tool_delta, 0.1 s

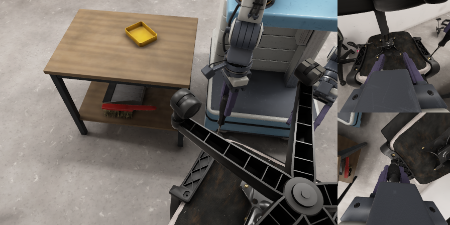R 160 622 466, -4 99 -12, 26 -11 -96, 27. L 369 637 410, -55 42 -72, -79 0 61, 50. Camera 1288, -1 81 59, 100 1 0

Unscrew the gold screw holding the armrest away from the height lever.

R500501500501500564473 L500500500
